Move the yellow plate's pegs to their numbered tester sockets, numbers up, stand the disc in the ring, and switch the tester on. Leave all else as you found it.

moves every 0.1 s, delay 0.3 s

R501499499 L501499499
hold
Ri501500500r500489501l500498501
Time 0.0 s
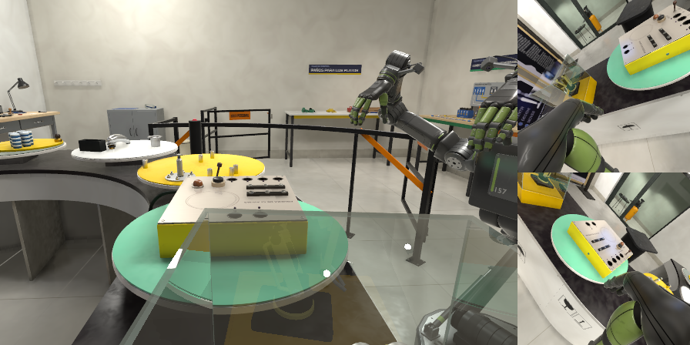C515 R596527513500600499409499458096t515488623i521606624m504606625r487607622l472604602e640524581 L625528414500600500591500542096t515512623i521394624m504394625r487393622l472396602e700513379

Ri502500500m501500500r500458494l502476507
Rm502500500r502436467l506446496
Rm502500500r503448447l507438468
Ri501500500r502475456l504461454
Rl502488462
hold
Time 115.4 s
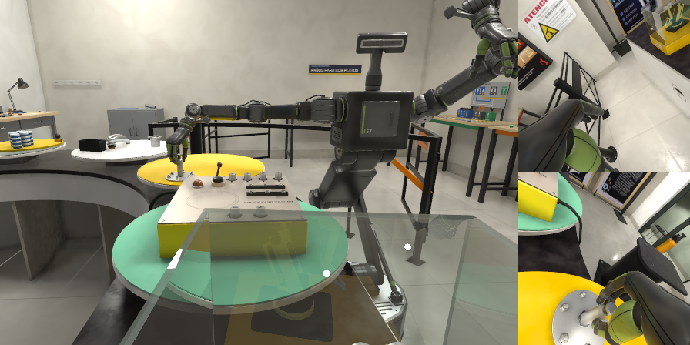C515 R414575564500600500445500417020t515530624i524565626m507564626r490540566l479539560e497528609 L658490472500600500485500599096t515512623i521394624m504394625r487393622l472396602e713475535

Rt503525490m499486495
Rt502521492r500500497
R501494499m500488496r500500497l501501498
R501486499l501501498
R503476493r500500497l501501498
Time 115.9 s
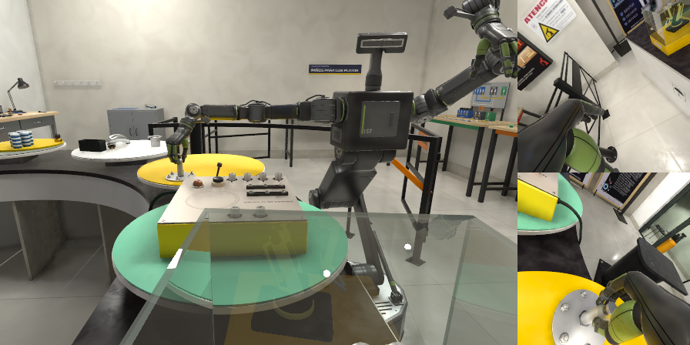C515 R414575564500600500445500417015t515532624i523562625m506563625r490540563l479539557e497528609 L658490472500600500485500599096t515512623i521394624m504394625r487393622l472396602e713475535

R507468484t501522492i499489497m500487495r500500497l500500498
R512466472t501523491m499487494l500500498e499478498
R516470461t501524491i498489496r500501497l500500498
R518474454t501522492l500500498
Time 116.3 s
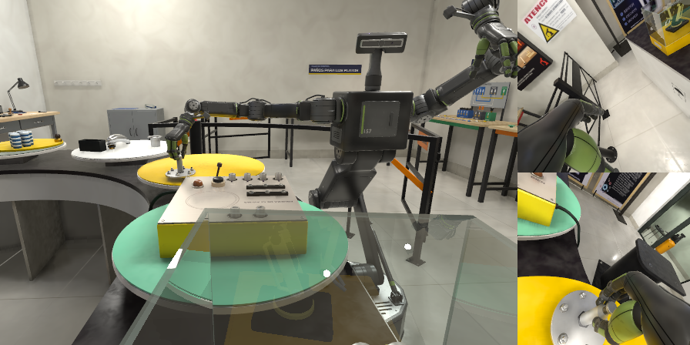C515 R414569563500600500445500417016t516532624i523562625m506563626r490540560l479540555e497526609 L658490472500600500485500599096t515512623i521394624m504394625r487393622l472396602e713475535

R518476452t501520493i498491497m500488495l500501498
R519476453t501519493m500489495r499501499
R519476454r499501499
R519475454
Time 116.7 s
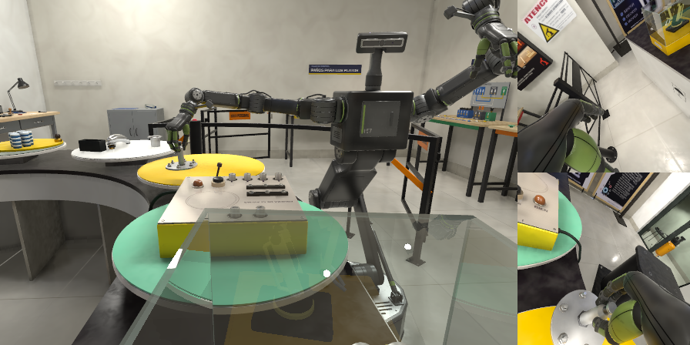C515 R420557546500600500445500417015t515532624i524562625m506562625r490541557l479540552e496517608 L658490472500600500485500599096t515512623i521394624m504394625r487393622l472396602e713475535

R520475454i498492497m500490496r500501499
R520476454t501518494
R520476454
R521476454
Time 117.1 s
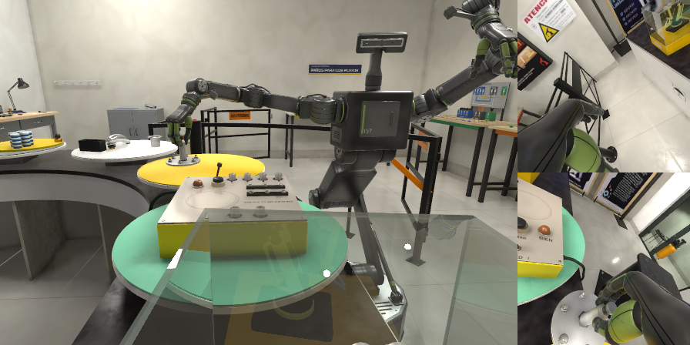C515 R428548526500600500445500417016t515531624i524562625m506562625r490542556l478541551e494511601 L658490472500600500485500599096t515512623i521394624m504394625r487393622l472396602e713475535

R521476455
R522479455t501519493m500489495
R522483453500500501500
R523488452
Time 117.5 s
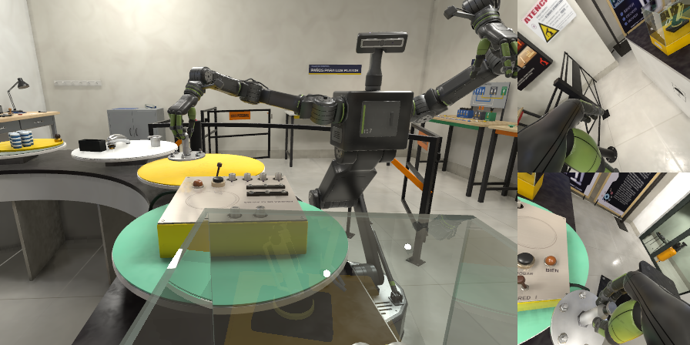C515 R437538506500600500445500417016t515531624i523562625m506563626r490543556l478541551e490505591 L658490471500600500485500599096t515512623i521394624m504394625r487393622l472396602e713475535

R524493452t501521493i499491497
R524496452t501521492i499490497m499488495
R525497451t501522492
R524499453499499501500t501521492e499544443
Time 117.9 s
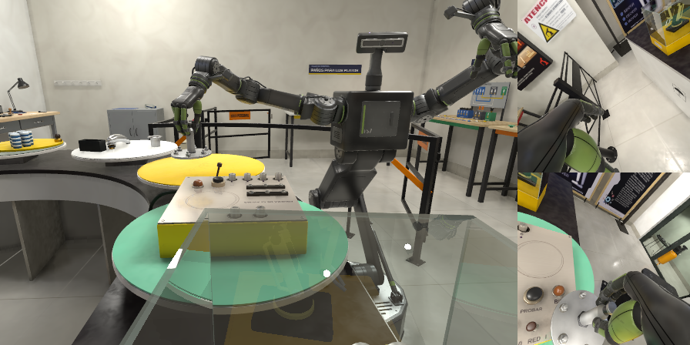C515 R446533486500600500444500417016t515531624i523562625m506563626r490543556l478541551e487504576 L658490471500600500485500599096t515512623i521394624m504394625r487393622l472396602e713475535

R522503457499500501500i498491497
R521505459499501500500
R523508458t500520493
R525509458
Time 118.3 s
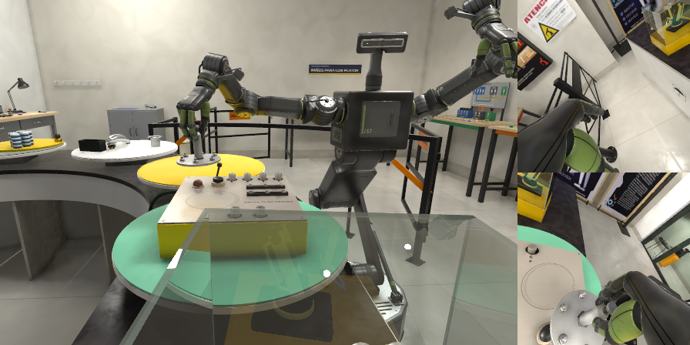C515 R456534465500600500445500416015t515532624i524561625m506563626r490543556l478541551e486515555 L658491471500600500485500599096t515512623i521394624m504394625r487393622l472396602e713475535

R523511462
R518511471
R510511484
R504509494t501519493i498492497m500489495
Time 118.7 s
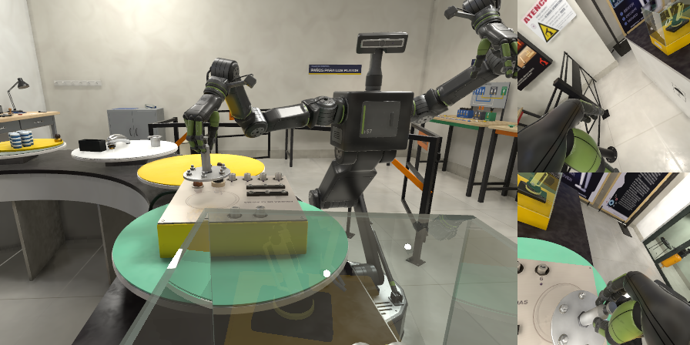C515 R466539447501600501444501417015t515532624i524562625m505563626r490543556l478541551e494531531 L658491471500600500485500599096t515512623i521394624m504394625r487393622l472396602e713475535

hold
R502499501
Rt501520493i499491497
Rt501521493m500488495
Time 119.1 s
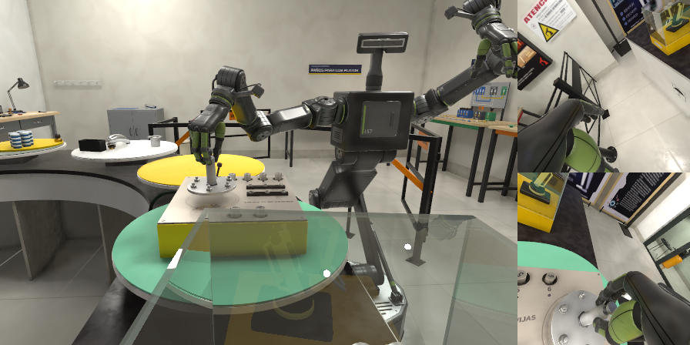C515 R469545440500600501444501417016t515532624i523562625m505563626r490543556l478541551e498533525 L658491471500600500485500599096t515512623i521394624m504394625r487393622l472396602e713475535

Ri499490497
R501497502
R501496503t501520493i498491497
R501496504
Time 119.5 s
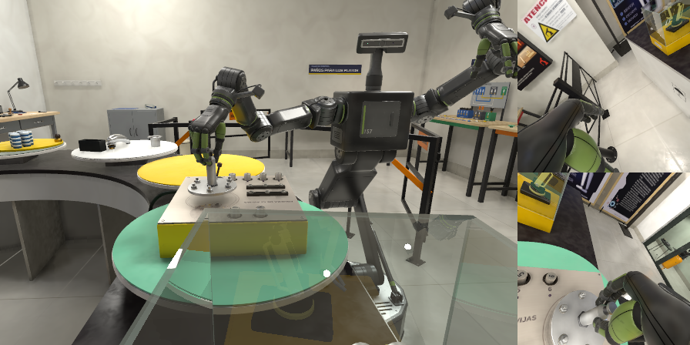C515 R469545440500600500444500417015t515532624i524562625m506563626r490543556l478541551e498533525 L658491471500600500485500599096t515512623i521394624m504394625r487393622l472396602e713475535

Rt501519493i498492497m500489495
Rt501518494
hold
Rt501519493
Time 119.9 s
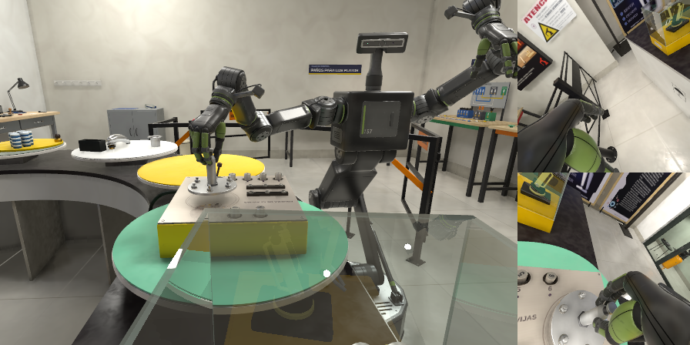C515 R469545440500600500444500417016t514531624i524561625m506563626r490543556l478541551e497533525 L658491471500600500485500599096t515512623i521394624m504394625r487393622l472396602e713475535

R501503501
R501509501
R501512501e496502508
R501511501t501521493i498491497m500488495e496501508
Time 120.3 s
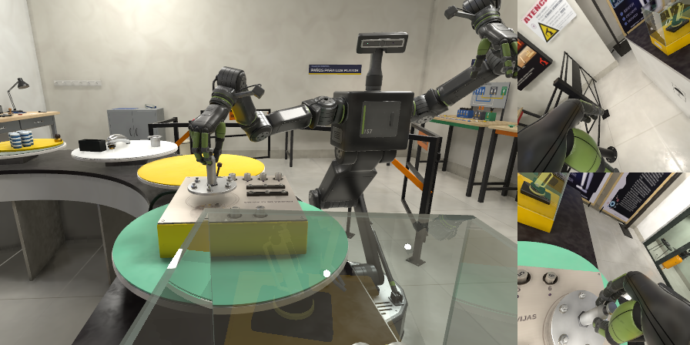C515 R469545440500600500444500417016t514531624i524562625m506563626r490543556l478541551e497533526 L658491471500600500485500599096t515512623i521394624m504394625r487393622l472396602e713475535

R501508501e499504505
R502506501t501521492
hold
R501499502
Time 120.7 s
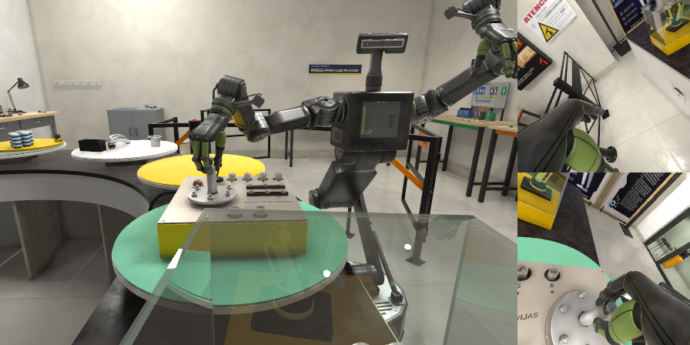C515 R469551440500600500444500417016t514531624i523562625m506563626r490543556l478541551e496534528 L658491471500600500485500599096t515512623i521394624m504394625r487393622l472396602e713475535

hold
hold
R501498502t501518494i499492498m500490496
Rt500508498i500497499m500496498
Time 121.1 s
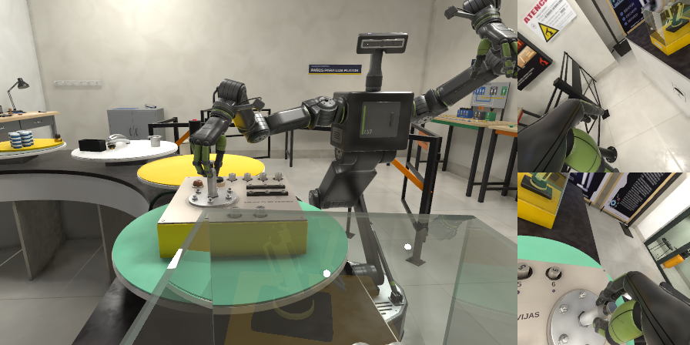C515 R469553440500600500444500417016t514531624i523562625m506563626r490543556l478541551e496536529 L658491471500600500485500599096t515512623i521394624m504394625r487393622l472396602e713475535

Rt500499500i500501500m500501500
Rt500497500i500503500m500503500
Rt500496500i499505500m500504500
R501498501t500494500i500507500m500507500r500500503l500499502
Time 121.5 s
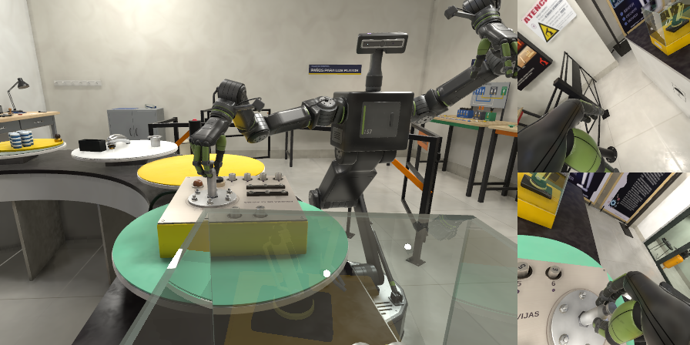C515 R469553440500600500444500417017t514531624i524562625m506563626r490543556l478541551e495536529 L658491471500600500485500599096t515512623i521394624m504394625r487393622l472396602e713475535

Rr500499504l500498505
Rt501497500m500503499r500498507
hold
Rr500501503l501500502
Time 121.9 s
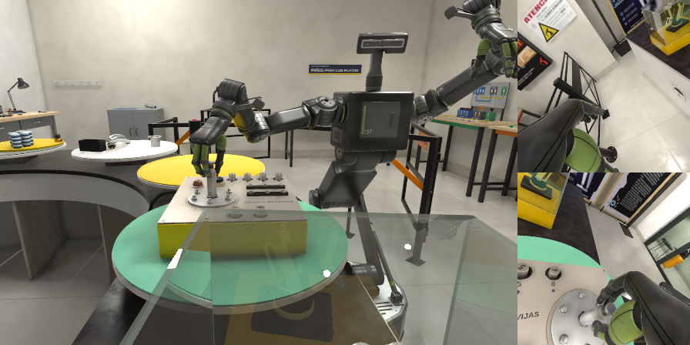C515 R469553440500600500444500417028t514525624i523568625m506569626r490542557l478541552e496535529 L658491471500600500485500599096t515512623i521394624m504394625r487393622l472396602e713475535

Rr500500502
R501492502r500500502l500500502
R501483502r500499503l500500502
R501471502r500500502
